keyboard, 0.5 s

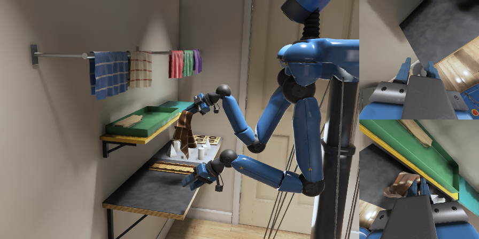R 39 329 1623, -81 54 24, -22 -65 73, 11. L 49 578 1286, -70 65 28, 69 53 49, 43. Base. Camera 1468, 0 22 98, 100 -2 0

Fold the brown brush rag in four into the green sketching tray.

R> a12 f21 s40 k12 e8 x11 L> d22 r3 w35 i14 q8 j2 z3
